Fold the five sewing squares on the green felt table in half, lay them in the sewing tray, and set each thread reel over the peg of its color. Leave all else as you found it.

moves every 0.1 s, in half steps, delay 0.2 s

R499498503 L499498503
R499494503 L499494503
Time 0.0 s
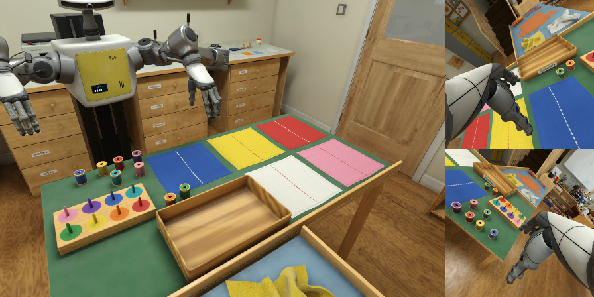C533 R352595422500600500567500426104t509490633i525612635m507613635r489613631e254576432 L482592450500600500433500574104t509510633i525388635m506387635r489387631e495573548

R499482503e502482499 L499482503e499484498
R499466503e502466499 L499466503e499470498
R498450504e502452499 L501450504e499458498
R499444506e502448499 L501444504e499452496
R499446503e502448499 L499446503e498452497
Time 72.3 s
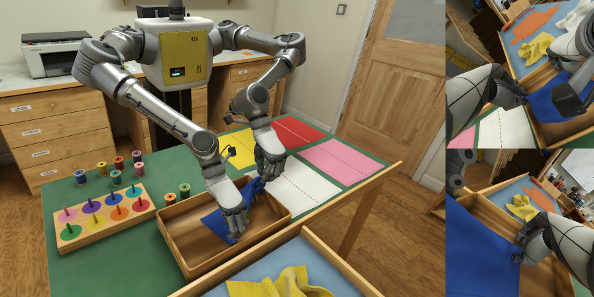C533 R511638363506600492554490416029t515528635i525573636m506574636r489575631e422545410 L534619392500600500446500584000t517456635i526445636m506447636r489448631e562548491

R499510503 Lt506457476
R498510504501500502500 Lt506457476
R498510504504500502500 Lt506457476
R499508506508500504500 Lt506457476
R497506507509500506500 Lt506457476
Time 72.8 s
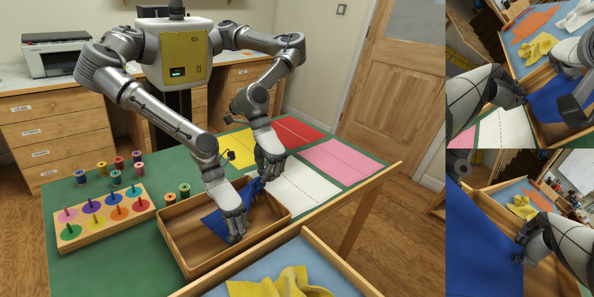C533 R511641363507599490554488417029t515528635i525573636m506574636r489575631e423547410 L534619392500600500446500584000t517456635i526445636m506447636r489448631e562548491

R497502507509500506500 Lt506457476
R498502508509500506500 Lt506457476
R500500507506500506500 Lt506457476
R499500506504500502500e513506501 Lt506457476
Lt506457476
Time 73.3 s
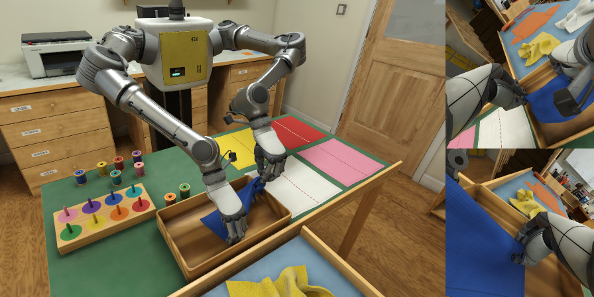C533 R510643364502600497554496416029t515528635i525573636m506574636r489575631e424548410 L534619392500600500446500584000t517456635i526445636m506447636r489448631e562548491

Lt506457476
Lt506457476
Lt506457476
Lt506457476
Lt506457476
Lt506457476
Lt506457476
R501500504 Lt506457476
Lt506457476
R499500503 Lt506457476
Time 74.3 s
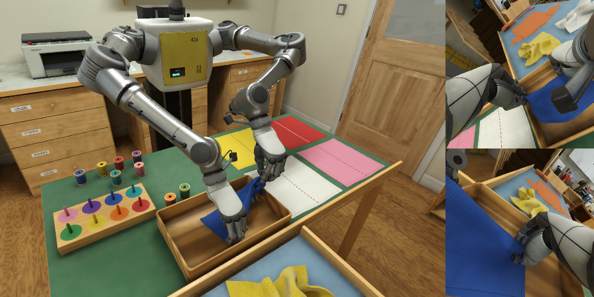C533 R510644364501600499554498416029t515528635i525573636m506574636r489575631e424548410 L534619392500600500446500584000t517456635i526445636m506447636r489448631e562548492

R499500503 Lt506457476
Lt506457476
Rt500499500 Lt506457476
Lt506457476
Rt500499499m500499499 Lt506457476
Lt506457476
Lt506457476
Rt500499500 Lt506457476
Lt506457476
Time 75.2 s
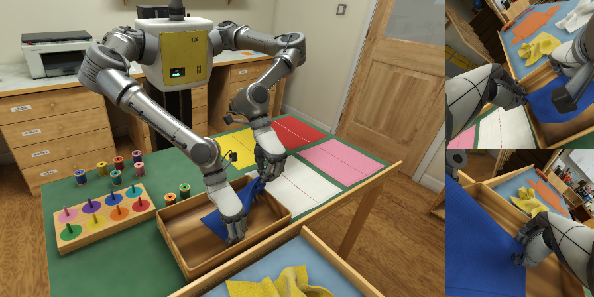C533 R510644364501600499554498416029t515528633i525573636m506573635r489575631e424548410 L534619392500600500446500584000t517456635i526445636m506447636r489448631e562548491

Lt506457476
Rt500501501i500496500m500498501r500497500 Lt506457476
Rt500503501i500494500m500496501r500495500 Lt506457476
R499500503i500494500r500495500 Lt506457476
Rt501505500i500494500m500494500r500495500 Lt506457476
Rt501506500i500494500m500494500r500495500 Lt506457476
R499500503t501506500i500494500m500493500r500495500 Lt506457476
Rt501506500i500493500m500493499r500495500 Lt506457476
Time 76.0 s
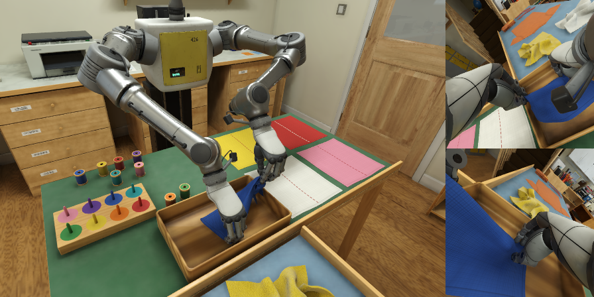C533 R510644364501600499554498416023t515529635i525566636m506570636r489569631e424548410 L534619392500600500446500584000t517456635i526445636m506447636r489448631e562548491

Rt501506500i500493500m500492499r500495500 Lt506457476
Rt501506500i500493500m500493499r500495500 Lt506457476
Rt501507499i499492498m500494499r500495500 Lt506457476
Rt501507499m500494499r500495500 Lt506457476
Rt501507500m500494500r500495500 Lt506457476
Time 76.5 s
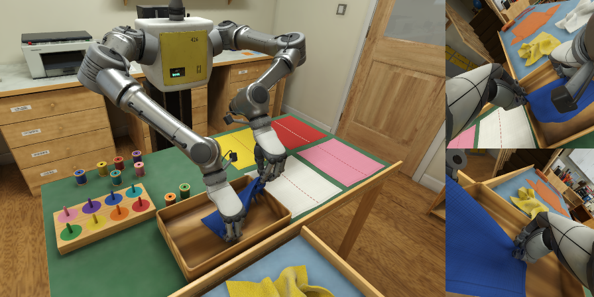C533 R510644364501600499554498416006t516537635i526557637m507561636r489561631e424548410 L534619392500600500446500584000t517456635i526445636m506447636r489448631e562548491

Rt501503499i500499500m500494500r500495500 Lt506457476
Rm500493499r500495500 Lt506457476
Rt502519494i498492497m499494497 Lt506457476
R499502506t504535486i495484492m499491494 Lt506457476
R499500506t507547476i493476487m498488492 Lt506457476
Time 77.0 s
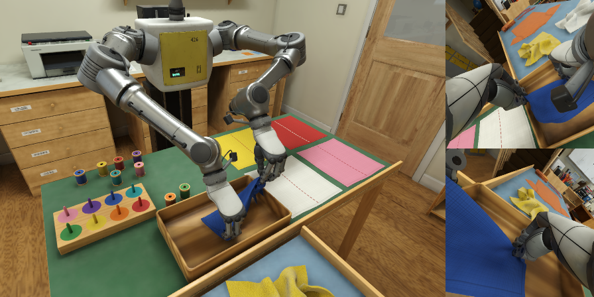C533 R510643364501600498554498416000t516538635i525552635m507556637r489553632e424548410 L534619392500600500446500584000t517456635i526445636m506447636r489448631e562548491

Rt506545476 Lt506457476
R499500503t506543476i492476487 Lt506457476
Rt506542477i492475487 Lt506457476
Rt506541477 Lt506457476
Rt506541477 Lt506457476
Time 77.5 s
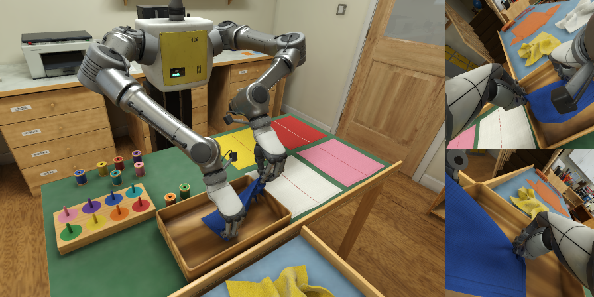C533 R510644364501600499554498416000t517543635i526554636m502553634r489549631e424548410 L534619392500600500446500584000t517456635i526445636m506447636r489448631e562548491

Rt506541477 Lt506457476
R499500503t506541477 Lt506457476
Rt506541477 Lt506457476
Rt506541477 Lt506457476
Rt506541477m503490495 Lt506457476
Rt506541477 Lt506457476
Rt506541477 Lt506457476
R499500503t506541477 Lt506457476
Rt506541477 Lt506457476
Rt506541477 Lt506457476
R497496502t506541477 Lt506457476
R497492502t506541477 L500496500t506457476
R496486501t506541477 Lt506457476
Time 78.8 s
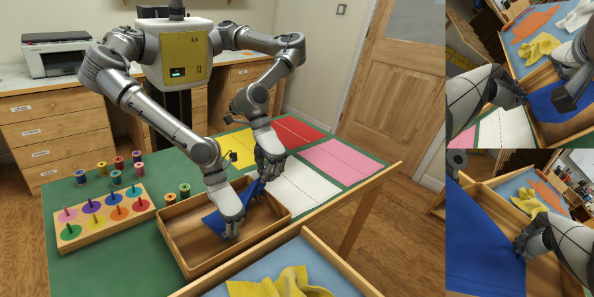C533 R510644364501600499554498416000t517544634i526554636m504553635r489551631e425548410 L534619392500600500446500584000t517456635i526445636m506447636r489448631e562548491

R493480500501500502500t506541477 L499494498t506457476
R490472499t506541477 L499492498t506457476
R490470499t506540477 L499492498t506457476
R491468497t506540477 L501492497t506457476
R492468498t506540477 L501492497t506457476
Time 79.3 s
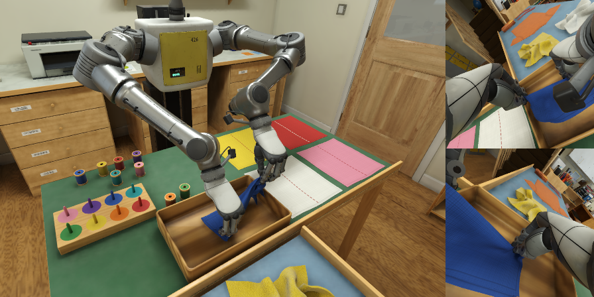C533 R508639364500600499554499416000t517544634i526554636m504553635r489551631e422546410 L533618391500600500446500584000t517456635i526445636m506447636r489448631e562548491

R492468498t506541477 L501492497t506457476
R489470498501500502500t506540477 L499492498t506457476
R489470498t506540477 L499492498t506457476
R489470498t506540477 L499492496t506457476
R485470496t506540477 L499492496t506457476
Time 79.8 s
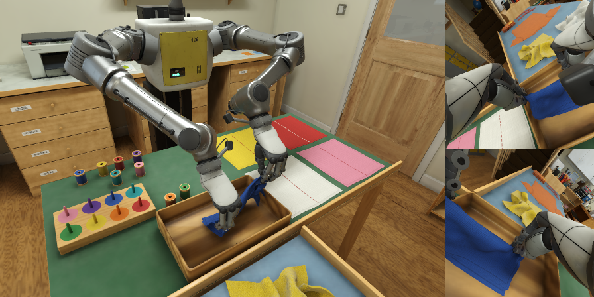C533 R505632362500600500554500416000t517544634i526554636m504553635r489551631e418542410 L533616389500600500446500584000t517456635i526445636m506447636r489448631e561548490

R485472496t506540477 L497492495t506457476
R485474496t506540477 L496490493t506457476
R484474494t506540477 L494490492t506457476
R483474492t506540477 L494490492t506457476
R481474493t506540477 L494490492t506457476
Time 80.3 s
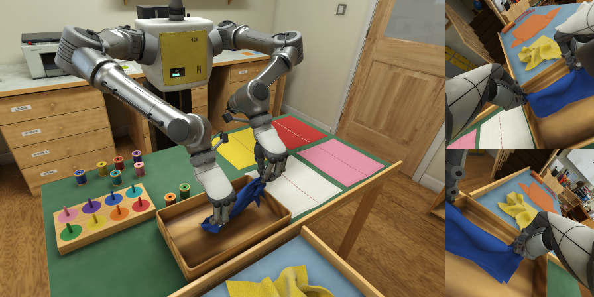C533 R502625360500600500554500416000t518544634i526554636m504553635r489551631e414538410 L533615387500600500446500584000t517456635i526445636m506447636r489448631e559547489

R481476493t506540477 L494490492499500498500t506457476
R481476493t506540477 L494490492t506457476
R481474493t506540477 L494490492t506457476
R483474492t506540477 L493490490t506457476
R483476492t506540477 L494490492t506457476
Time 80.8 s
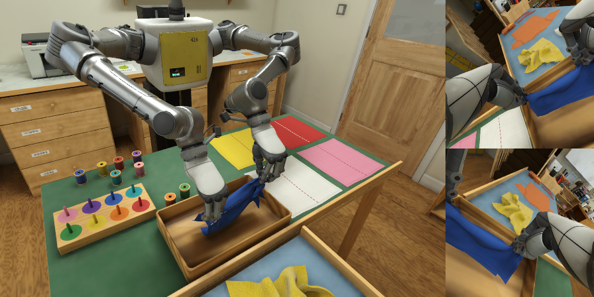C533 R497619357500600500554500416000t518544634i526554636m504553635r489551631e409535410 L531613384500600500446500584000t517456635i526445636m506447636r489448631e556547487

R481476493t506540477 L494490492t506457476e481496489
R482476495t506540477 L494490492t506457476
R481474493t506540477 L494490492t506457476
R483478492t506540477 L496490493t506457476
R487480494t506540477 L496490493t506457476
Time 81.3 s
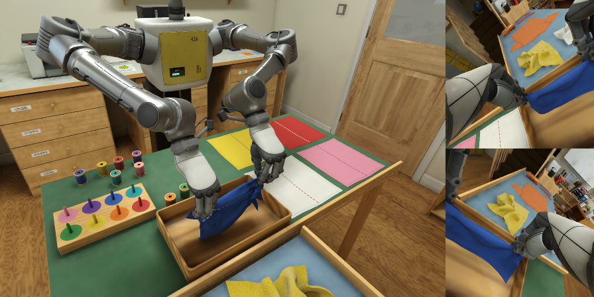C533 R492613355500600500554500416000t518544634i526554636m504553635r489551631e404533410 L529611381500600500446500584000t517456635i526445636m506447636r489448631e552545485

R489486498t506540477 L497492495t506457476
R493488500t506540477 Lt506457476
R496492501t506540477 L498496501t506457476
Rt506540477 Lt506457476
Rt506540477 Lt506457476
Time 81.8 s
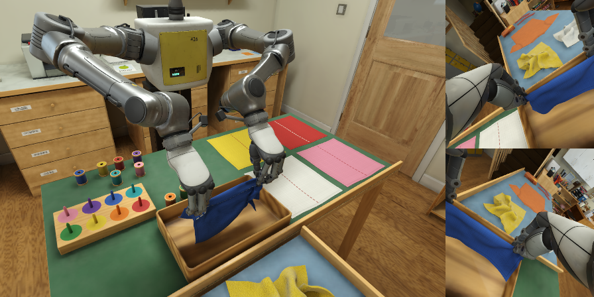C533 R489610353500600500554500416000t518544634i526554636m504553635r489551631e400531411 L528609379500600500446500584000t517456635i526445636m506447636r489448631e549545484

Rt506540477 Lt506457476
Rt506540477 Lt506457476
Rt506540477 Lt506457476
Rt506540477 Lt506457476
Rt506540477 Lt506457476
